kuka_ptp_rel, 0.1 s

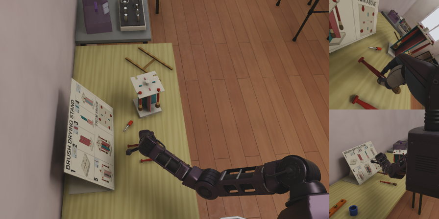R joints 39 8 42 61 -49 -72 50, 498 -483 60, -3 -1 -100, 5 -100 0, 2, tips 13 28 104, 14 48 105, 6 37 54, -8 34 49, -18 33 44. Torso joints 750. Base. Camera 524 81 1240, -10 -53 -84, -99 10 5

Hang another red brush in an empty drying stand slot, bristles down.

PTP_REL {A1 0.05, A2 0.09, A3 -0.12, A4 0.50, A5 0.18, A6 0.32, A7 -0.28}
GRIP(0.0)
SET_little({little_x -0.4, little_y 0.7, little_z -0.9})
